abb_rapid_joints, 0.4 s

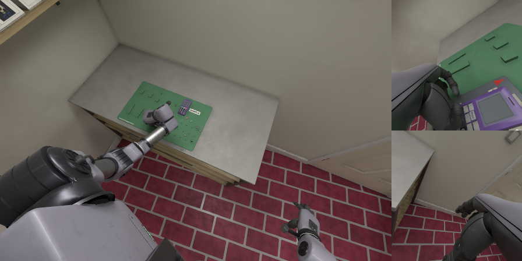R joints -9 36 105 -151 56 -170, 428 -319 130, 0 0 -100, 100 0 0, 96, tips 15 -12 123, 26 105 124, 5 106 125, -16 106 122, -40 102 103. L joints -1 18 74 -19 -90 121, 322 526 30, 2 8 -100, 49 -87 -6, 5, tips 16 -32 108, 22 -61 109, 5 -44 74, -11 -40 66, -27 -38 60. Torso joints 621. Base. Head 45 68. Camera 201 40 889, 27 27 -92, 70 -71 0
T_ROB_R: MoveAbsJ [-9.3,35.8,104.8,-151.0,56.4,-169.6], vmax, fine, tool0;
T_ROB_R: g_MoveTo 96.0;
T_ROB_R: Set_thumb [15.0,-12.0,123.1];
T_ROB_R: Set_index [25.9,105.5,124.4];
T_ROB_R: Set_middle [5.0,106.2,125.3];
T_ROB_R: Set_ring [-16.1,106.2,121.7];
T_ROB_R: Set_little [-39.7,102.0,103.2];
T_ROB_L: MoveAbsJ [-1.2,17.8,74.2,-18.7,-90.4,120.9], vmax, fine, tool0;
T_ROB_L: g_MoveTo 5.4;
T_ROB_L: Set_thumb [15.6,-32.0,107.9];
T_ROB_L: Set_index [22.2,-61.3,109.4];
T_ROB_L: Set_middle [5.0,-43.6,74.0];
T_ROB_L: Set_ring [-11.3,-40.0,66.0];
T_ROB_L: Set_little [-27.0,-37.6,59.6];
Set_torso [620.6];
Set_base [0.0,0.0,0.0];
Set_head [44.5,67.6];

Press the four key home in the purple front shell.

T_ROB_R: MoveAbsJ [-9.4,36.0,104.9,-150.9,56.4,-169.5], vmax, fine, tool0;
T_ROB_R: Set_thumb [15.0,-11.9,123.1];
T_ROB_R: Set_index [25.9,105.4,124.4];
T_ROB_R: Set_ring [-16.1,106.2,121.8];
T_ROB_L: MoveAbsJ [-8.5,17.1,89.7,-18.7,-98.1,119.2], vmax, fine, tool0;
T_ROB_L: g_MoveTo 6.7;
T_ROB_L: Set_thumb [15.6,-31.0,109.1];
T_ROB_L: Set_index [22.1,-61.4,109.3];
T_ROB_L: Set_middle [5.0,-43.8,73.5];
T_ROB_L: Set_ring [-11.4,-40.1,65.5];
T_ROB_L: Set_little [-27.0,-37.5,59.7];
Set_base [0.1,0.0,0.0];
